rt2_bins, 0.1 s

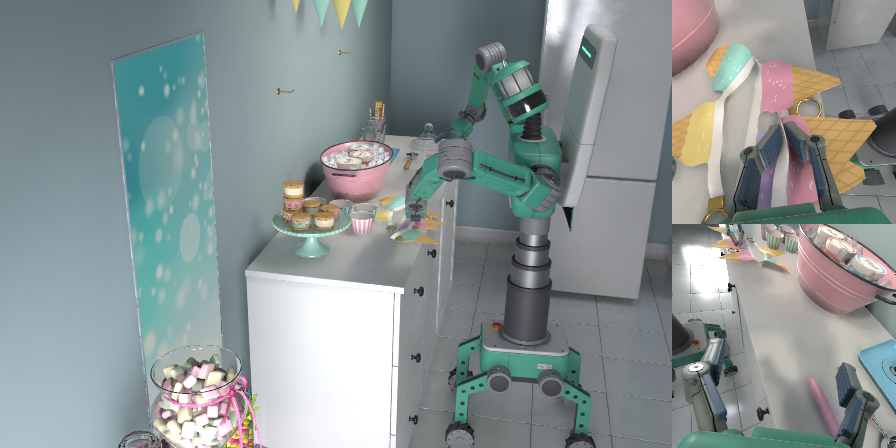R 333 -491 132, 49 66 -57, 83 -56 7, 116. L 425 69 19, 4 -77 -64, -100 -5 0, 4. Base. Camera 287 2689 1016, 15 -92 -36, -99 -16 0

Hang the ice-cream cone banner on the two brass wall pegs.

0 128 128 128 128 128 128 0 128 127 135 128 128 128 247 128 128 128
